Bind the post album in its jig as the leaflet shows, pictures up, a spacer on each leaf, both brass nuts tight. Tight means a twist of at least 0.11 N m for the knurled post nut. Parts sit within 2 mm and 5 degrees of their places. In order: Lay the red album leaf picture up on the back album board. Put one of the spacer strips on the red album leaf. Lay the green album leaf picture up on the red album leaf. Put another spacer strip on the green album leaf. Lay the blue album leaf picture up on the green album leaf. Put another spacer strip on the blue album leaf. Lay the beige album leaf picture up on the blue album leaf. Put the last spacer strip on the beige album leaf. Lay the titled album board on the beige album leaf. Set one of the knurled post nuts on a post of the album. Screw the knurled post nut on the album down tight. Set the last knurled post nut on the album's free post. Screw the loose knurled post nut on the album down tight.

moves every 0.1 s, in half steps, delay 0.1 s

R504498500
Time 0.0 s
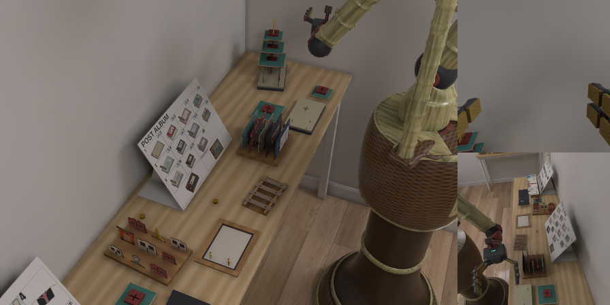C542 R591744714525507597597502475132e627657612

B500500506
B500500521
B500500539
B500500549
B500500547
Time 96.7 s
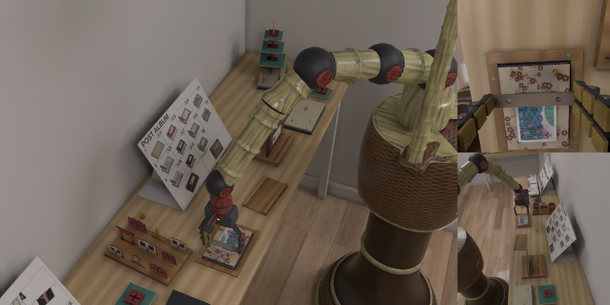C542 R491843517501600501409501540103e556695548

hold
hold
R504494502
hold
hold
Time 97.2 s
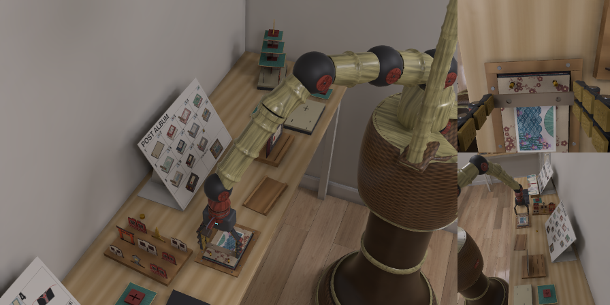C542 R490844515500600500408500540103e556698547

R501498497
R500500496
R501502493
R501504493
R501504493
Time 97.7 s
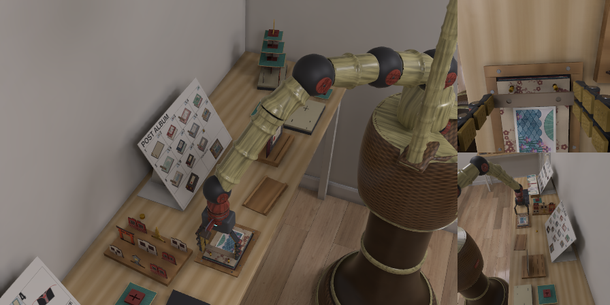C542 R489845514500600500408500540103e556699547

R501504493
R501504493
R500504496
R502504499
R503506501
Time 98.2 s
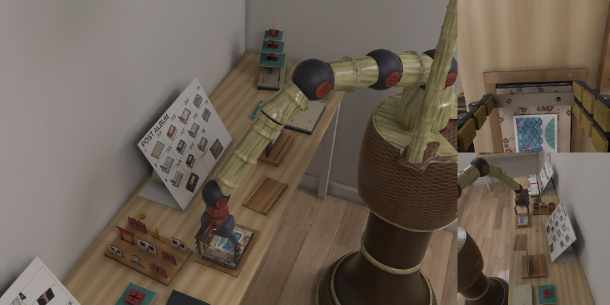C542 R488847512500600500408500540103e556702545

R503508501
R503508501
R503508501
R503508501
hold
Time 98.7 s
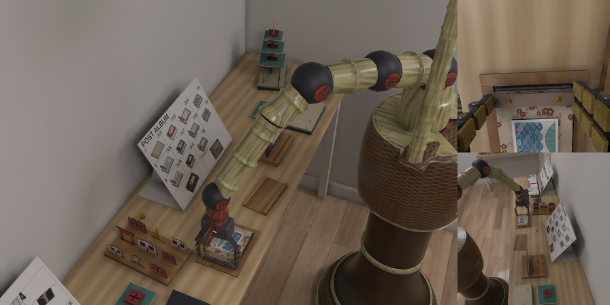C542 R488850512500600500408500540103e555705545

R503498501
hold
hold
R503496501500500500510
R503496501500500500508
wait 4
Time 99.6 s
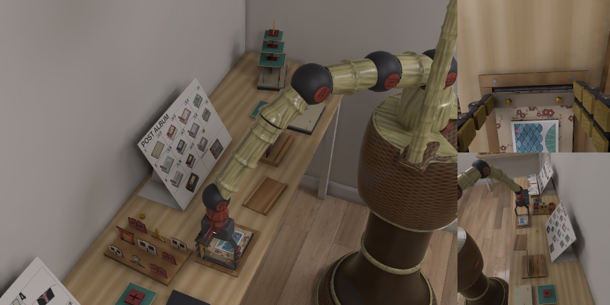C542 R488850512500600500408500540105e555705545

hold
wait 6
R505496502
hold
hold
hold
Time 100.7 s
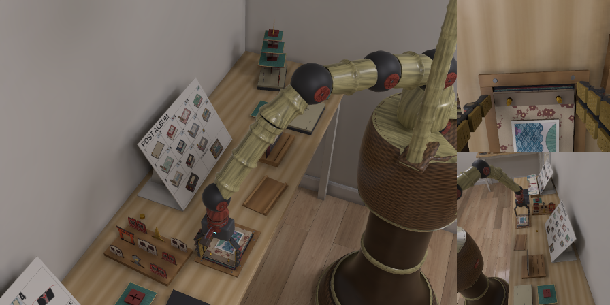C542 R489850513500600500408500540111e555705545

R503462501
R503424501
R500388500
R505380504500500500497
R507374517497500502500
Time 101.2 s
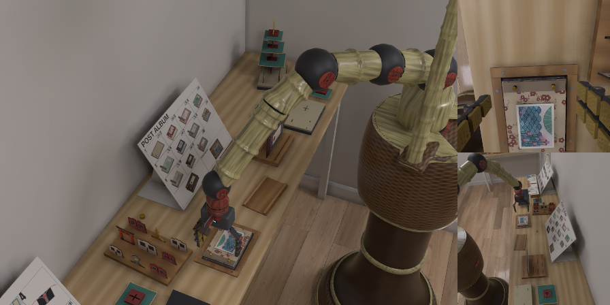C542 R489835513499600500408500540111e557695546

R515380535492500502491
R527406568486500503500
R540438595481500506485
R547470616475500509500
R547486618474500510490
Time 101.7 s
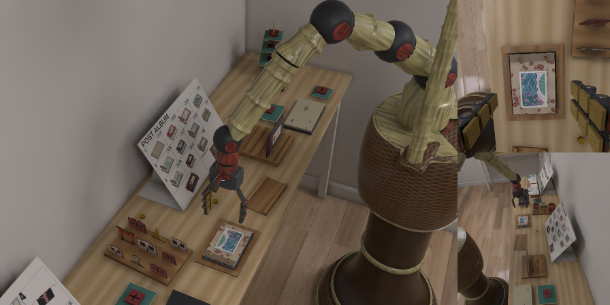C542 R495812528494599488408499540095e566668559

R548496617475500509500
R546496614475500509488
R548496613474500510500
R547496616474500510488
R548496617474500510500
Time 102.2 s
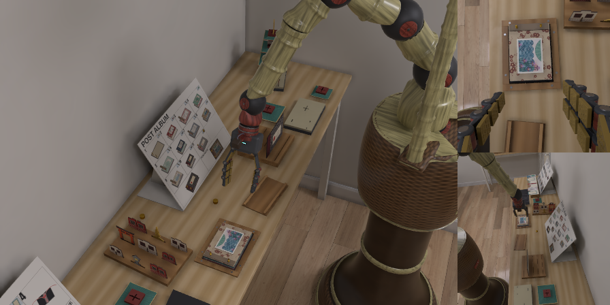C542 R506811559484592465409500540078e570657585

R548496617474500510488
R548496617475500512500
R547496616475500512488
R547496616474500510500
R547496616474500510489
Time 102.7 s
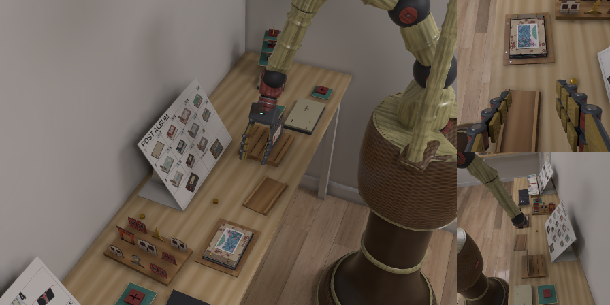C542 R518811590475579444409500541058e575659614

R548496617474500510500
R548498617474500510488
R547498616474500510500
R547496616475498512488
R547496618475498512500
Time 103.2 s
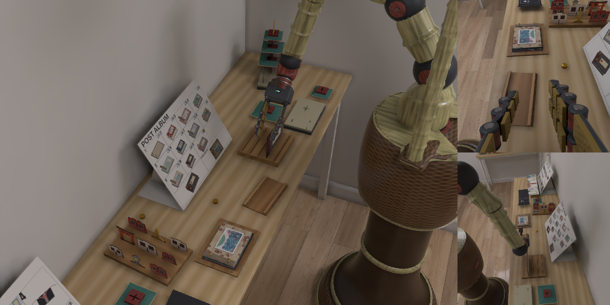C542 R530810621468560427409500541041e583670645

R547496618474500510489
R548498617474500510500
R548498617474498510489
R546504617475498509500
R544512613477500508494
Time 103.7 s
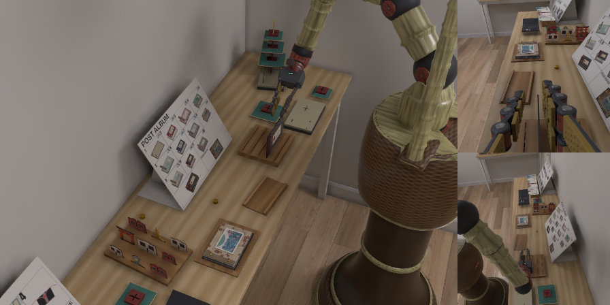C542 R543810652463538415409500540021e595687672

R540530599482500508500
R534546580489500504500
R523552553494498501500
R512546533
R504530511
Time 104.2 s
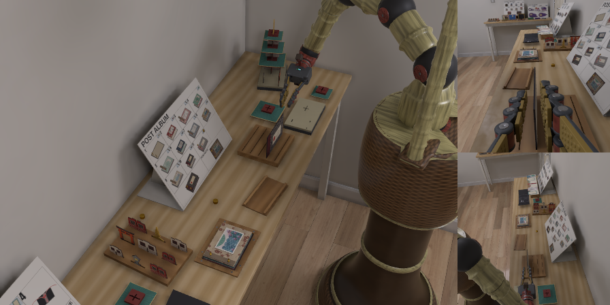C542 R552819675461525411408500540018e604710688

hold
hold
hold
hold
hold
R499498498
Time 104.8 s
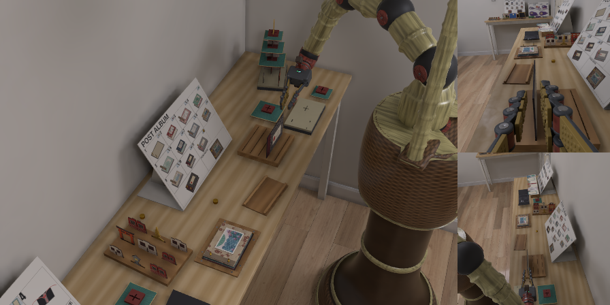C542 R552822676461525411408500540018e605715689

R497498495
R497498495
hold
hold
R500498496
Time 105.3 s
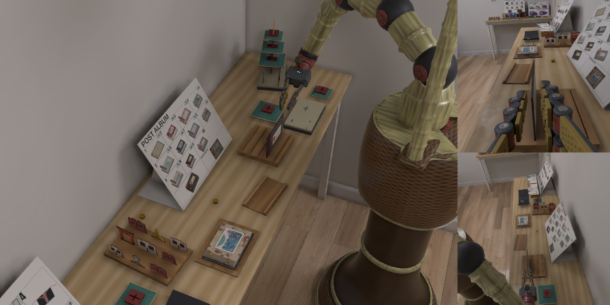C542 R551822675462526411408500540018e604715689

R498510485502504499500
R497524474502506499500
R493532467
R490534466
R488536467
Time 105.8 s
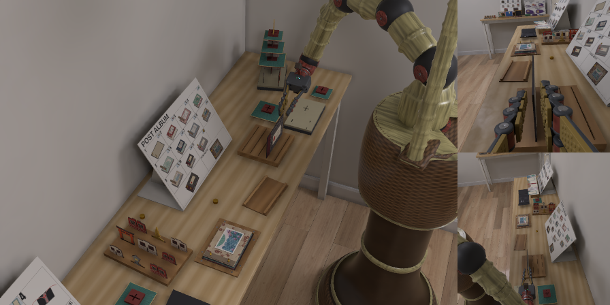C542 R550828671459526412409501542018e603717688

R489534469
R491528475
R494518481
R496508489
hold
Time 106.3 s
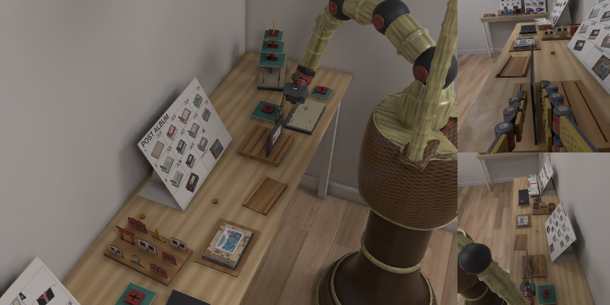C542 R547836665459526412409501542018e600723686

hold
R502496496500500500482
hold
R501498497
hold
hold
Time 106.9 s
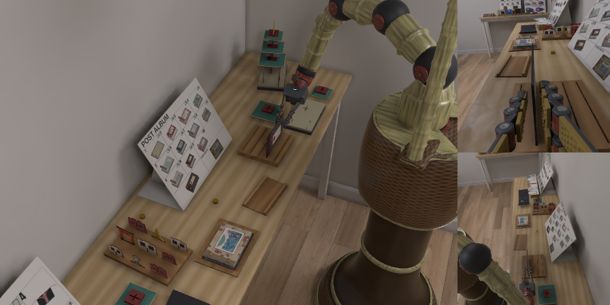C542 R547836665459526412409501542014e600723686

R501496497
hold
hold
hold
hold
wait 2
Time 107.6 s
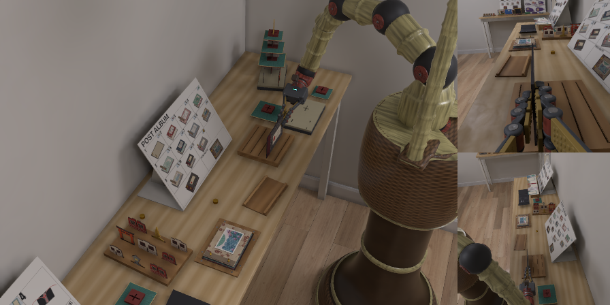C542 R547836665459526413409500542002e600723686

R502496496
hold
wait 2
R502476499
R501456497
R501436493501500497500
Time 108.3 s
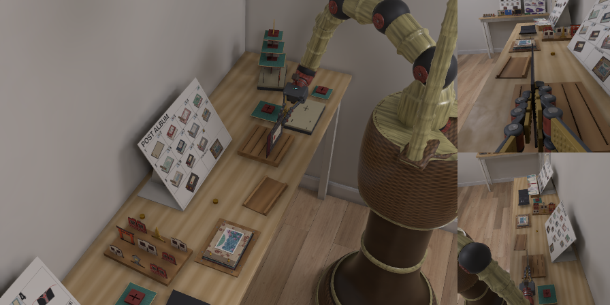C542 R547832665459526413410500543002e600719686

R495430480499500494500
R478444446492502482500
R462468409486502467500
R454488386483504459500
R453496384482504457500
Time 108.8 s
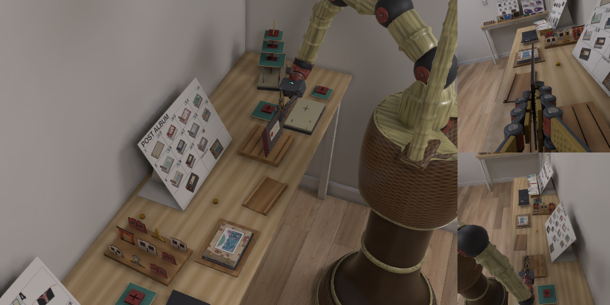C542 R542821651462528412412519543002e595707680

R454502383482506457500
R455502385484506456500
R455502385486506455500
R455502385486506455500
R455502385486506455500
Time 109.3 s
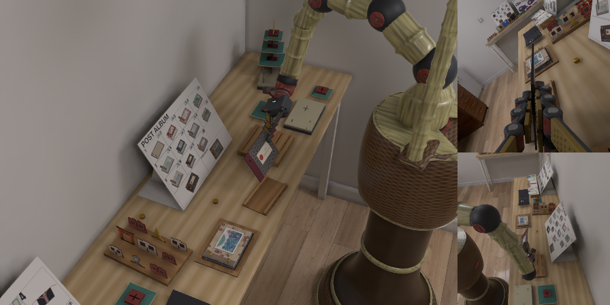C542 R529822621470529409429557542002e578703664

R455502388486506455500
R456502387488506454500
R456504387488506454500
R454502386489506456500
R454502386489508456500
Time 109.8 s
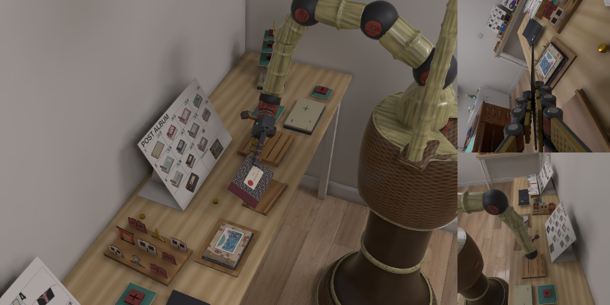C542 R517824591478529407461585536002e562704643

R455502388490508455500
R456504387490508455500
R455508388491506457500
R457516391492506461500
R463530406495504471500
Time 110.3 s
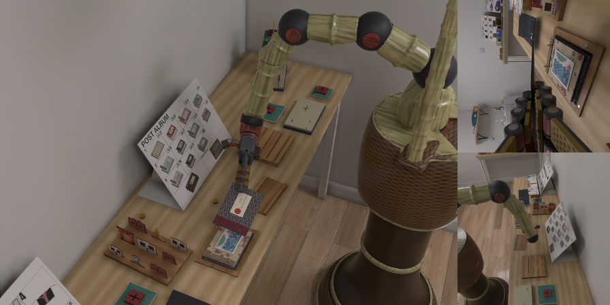C542 R504826561486529405500596529002e551707621

R470542423496504481500
R477542447498504492500
R487538466
R495522487
R501506497
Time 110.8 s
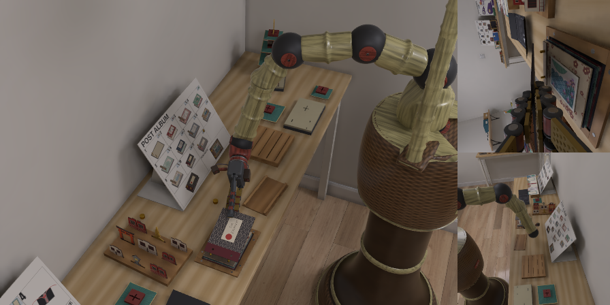C542 R498837545487528405512596527002e546719607

hold
R503496501500500500500
hold
R496504500498500501500
R492508502
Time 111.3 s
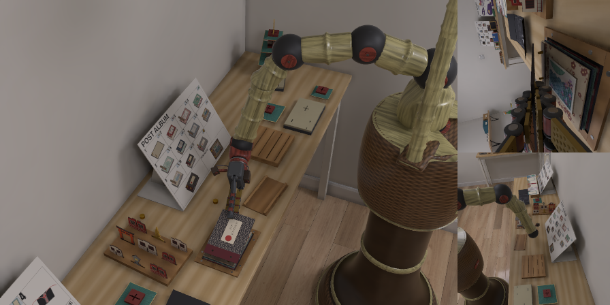C542 R498837545487528405512596527002e546720606

R495510503
R499506503499502503500
R503504501
R503502501
R502502499
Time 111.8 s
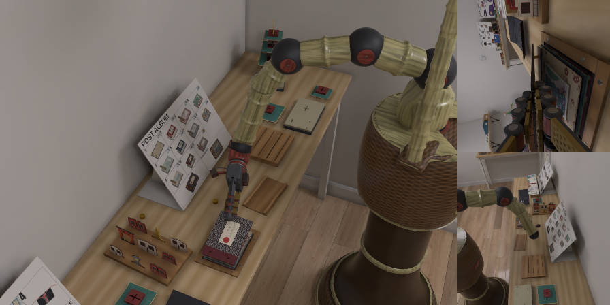C542 R496840545486527405511596526002e546724607

R503500498
R503498498
R502498499
R502500499
hold
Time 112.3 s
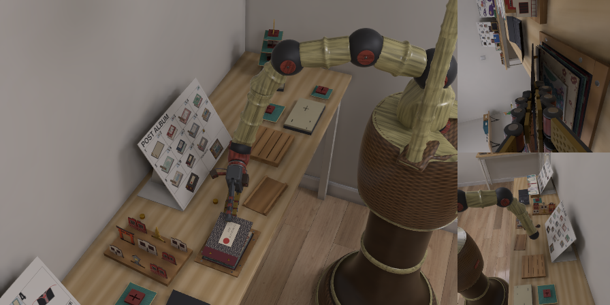C542 R496841545486527405511596526002e546725607

hold
hold
R502498499500500500516
hold
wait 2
R503496498
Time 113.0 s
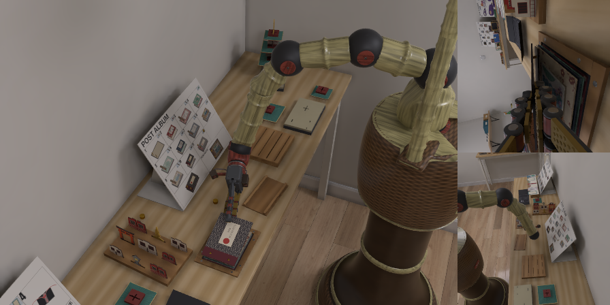C542 R496841545486527405511596526005e546726607

hold
hold
hold
R504498502508502498500
R503500505519506496500
